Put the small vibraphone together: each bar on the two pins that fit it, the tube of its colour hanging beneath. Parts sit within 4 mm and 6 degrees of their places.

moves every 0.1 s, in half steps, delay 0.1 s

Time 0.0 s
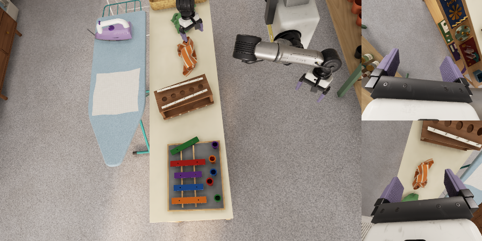C566 R467782486507597475421490440094e493761570 L596784389476592470424502565094e528727417

hold
R500498500 L500498500
R500490500e500490500 L500490500e500490500
R500480500e500480500 L500480500e500478500
R500470500e500470500 L500472500e500470500
R500464500e500464500 L500464500e500464500
R500454500e501458498 L500454500e499460502
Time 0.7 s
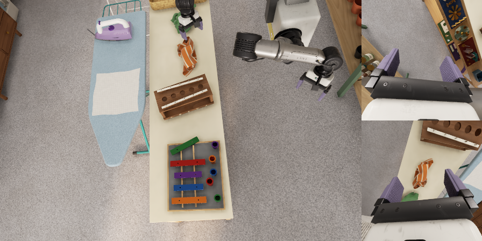C566 R467777486507597475421490440094e493754570 L596779389476592470424502565094e528721418

R500450500e502454497 L500450500e500458504
R500456500e501458498 L500456500e499460502
R500460500e500460500 L500460500e500460500
R500462500e500460500 L500460500e500460500
R500460500e500460500 L500460500e500460500
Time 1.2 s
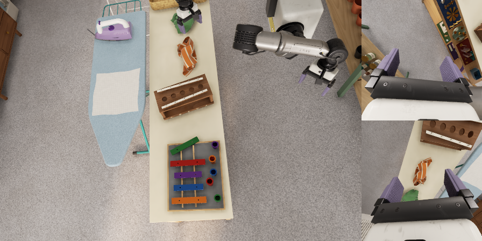C566 R467765486507597475421490440094e493743570 L596766389476592470424502565094e528710418

R500462500e500462500 L500462500e500460500
R500460500e500460500 L500460500e500460500
R500462500e500460500 L500460500e500460500
R500458500e500460500 L500460500e500460500
R500460500e500462500 L500462500e500460500
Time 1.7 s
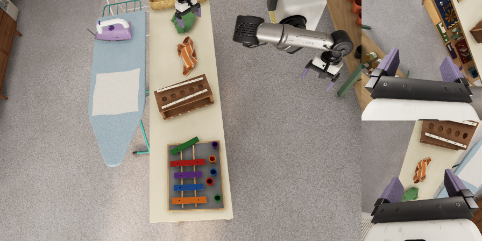C566 R467754486507597475421490440094e493732570 L596755389476592470424502565094e528699418

R500462500e500462500 L500462500e501460498
R500462500e500460500 L500460500e500460500
R500458500e500458500 L500458500e500460500
R500460500e500460500 L500460500e500460500
R500462500e500462500 L500462500e500460500
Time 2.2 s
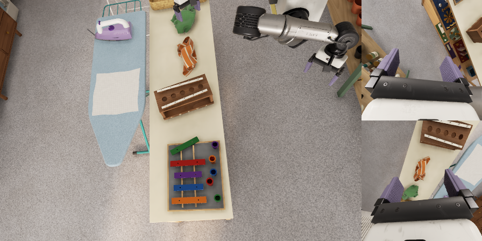C566 R467742486507597475421490440094e493721570 L596744389476592470424502565094e528688418

R500462500e500460500 L500462500e500460500
R500458500e500458500 L500460500e500460500
R499458502e500460500 L500460500e500460500
R500460500e500462500 L500460500e500460500
R500464500e500462500 L500462500e499460497
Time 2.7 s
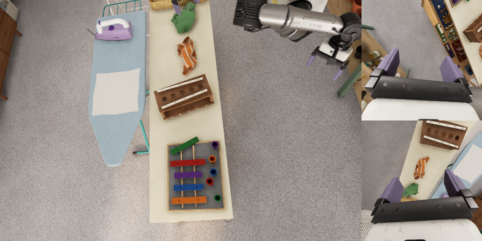C566 R467731486507597475421490440094e493710570 L596733389476592470424502565094e528677418

R500462500e500460500 L500462500e499460497
R500464500e499462502 L500466500e499460497
R500472500e499466502 L500472500e500464496
R500484500e499478502 L500482500e500476496
R500494500 Le500490500
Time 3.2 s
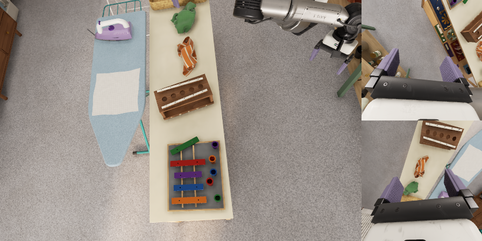C566 R467722486507597475421490440094e493701570 L596724389476592469424502565094e528667417

L500498500
hold
hold
hold
hold
B500504498
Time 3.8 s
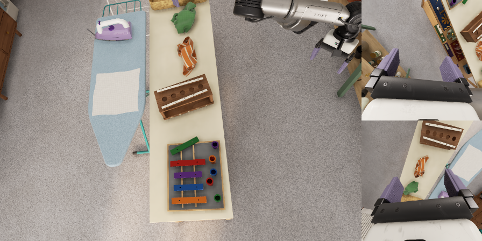C566 R467722486507597475421490440094e493701570 L596724389476592470424502565094e528667417

B500512494
B500521490
B500530486
B499538482
B498545479
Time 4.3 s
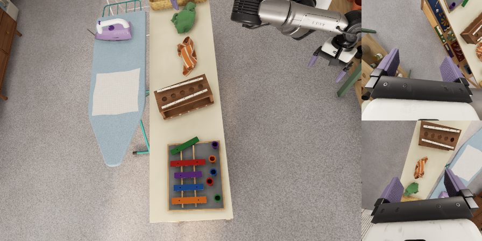C566 R466722479506597475418490443094e496701562 L591724376475592471427502568094e524667408

B498552476
B497558473
B494562470
B493565469
B492567468
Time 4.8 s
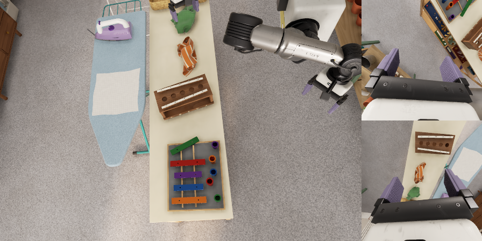C566 R467722460503597474413490452094e505701540 L580724345472592473434502575094e517667384

B489568468
B488567468
B487565468
B486562469
B485558472
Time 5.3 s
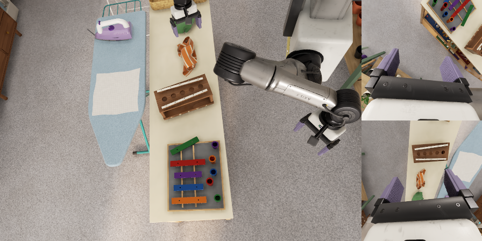C566 R469722439500597474408490463094e517701514 L567724311469592477444502583094e509667357

B485553474
B486547477
B487540480
B489532484
B491524488
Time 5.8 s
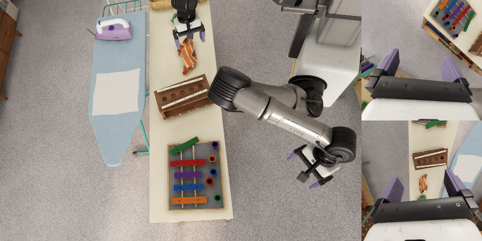C566 R472722424498597474405490471094e525701495 L559724288467592480451502587094e505667339

B494516492
B497507496
hold
hold
hold
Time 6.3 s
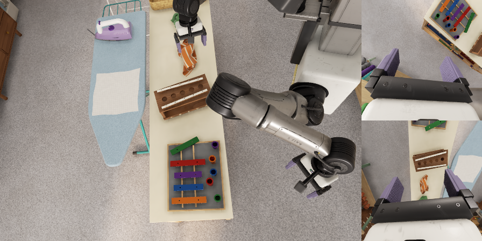C566 R472722422497597474404490472094e527701491 L558724285467592480453502588094e505667336

hold
hold
hold
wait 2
L504500500500498500500
L508498502503494499500
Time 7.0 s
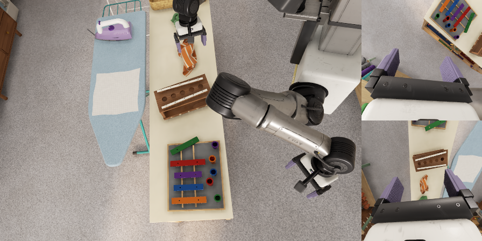C566 R472722422497597474404490472094e527701491 L558724285467592480452502588094e505667336

L512498503505490499500
L519496504505486499500e497506482
L523496504505482499500e495508476
L526494506508480498500e496510472
L531492511509476496500e497512470
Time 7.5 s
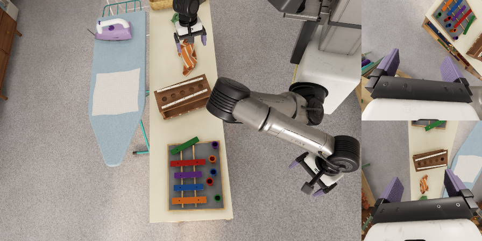C566 R472722422497597474404490472094e527701491 L563723286470594481442498581094e504668331

L536492514512472495500e497512466
L538490515512466495500e498514460
L540488519512462495500e500516456
L541486524515460495500e500518452
L541484529515456495500e501522450
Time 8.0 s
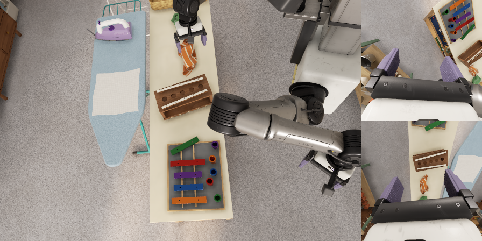C566 R472722422497597474404490472094e527701491 L573720290480596483420493559094e504672320

L539480532515452495500e503524446
L537478536516446493500e505528443
L534476541517442491500e507530441
L528474547517440491500e509534438
L522470550515436490500e512536435
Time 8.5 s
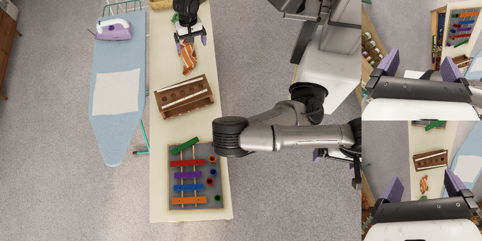C566 R472722422497597474404490472094e527701491 L583714300492599491401494512094e506680304

L515468553513430489500e516540433
L505466554513426489500e520542433
L495466553513422486500e523548432
L483466553511420485500e529552431
L471466550507418483500e533554431
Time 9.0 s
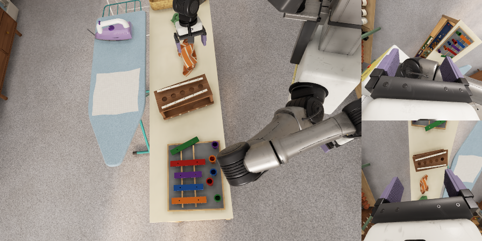C566 R472722422497597474404490472094e527701491 L584705315506600502417506445094e512692286

L460470544505414480500e537558433
L450474538502414476500e540562435
L442478531499418469500e545566438
L436484523494420462500e549570440
L431494515491424456500e554572443
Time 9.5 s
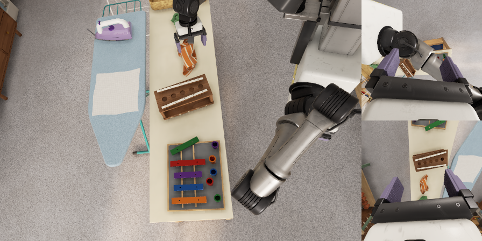C566 R472722422497597474404490472094e527701491 L572697325525596514483519403094e523709269

L428502511491428448500e560570449
L427512506491432439500e569570453
L428522504491434432500e579566456
L429530507491434425500e588554461
L427540513490432418500e589546466
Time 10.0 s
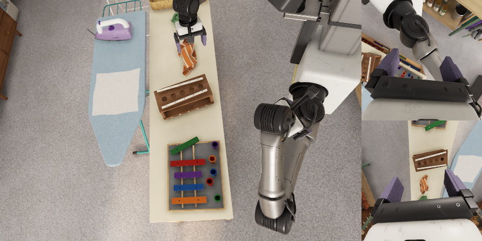C566 R472722422497597474404490472094e527701491 L552700328559573533553496415094e543727257

L427548518491428412500e591538475
Re500502500 L426554524493424405500e593530480
L421562528493422401500e590520488
L417574528491420397500e587506493
Re499502502 L413590521490418394500e585500497
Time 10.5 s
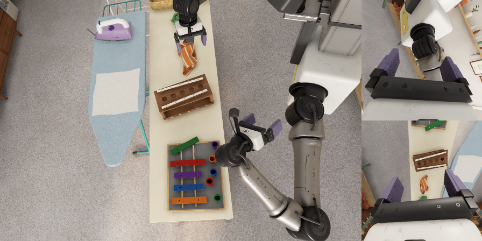C566 R472722422497597474404490472094e527701491 L531715334563518576563432463094e567733252

L413606510489418396500e580492498
L418618498490420406500e569488501
L423626490488426421500e552486502
L430626485483432442500e531480502
L436624483478438459500e511482502
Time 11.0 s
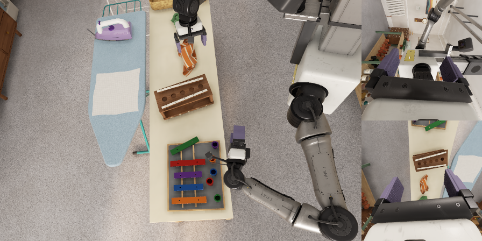C566 R472722422497597474404490472094e527701491 L509746334499497600498400497094e582730253

L440618484472446477500e493490500
L443612483467454490500e478492499
L446604482461462500500
L448598481457468507500
L452592479455474510500
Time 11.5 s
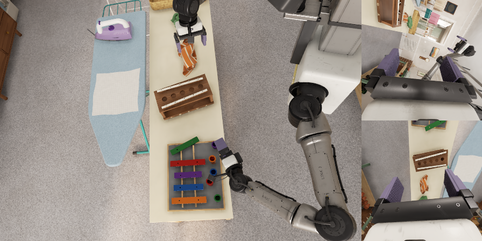C566 R472722422497597474404490472094e527701491 L494777329457526586481404520094e576729252

L458584478453478512500
L461578475452482514500
L467574474452484514500
L472568472453486512500
L479564472453490509500e454500503
